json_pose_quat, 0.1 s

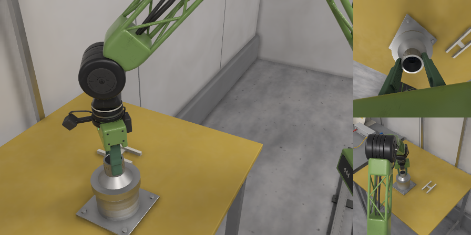R 823 78 136, 0 0 -100, 36 -93 0, 45. Camera 694 715 692, -2 -83 -55, -100 2 1
{"arm": {"position": [0.823, 0.078, 0.136], "rotation": [0.000, -0.983, -0.182, 0.000], "gripper": 0.045}}

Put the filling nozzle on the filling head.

{"arm": {"position": [0.823, 0.078, 0.135], "rotation": [0.000, -0.983, -0.183, 0.000], "gripper": 0.060}}
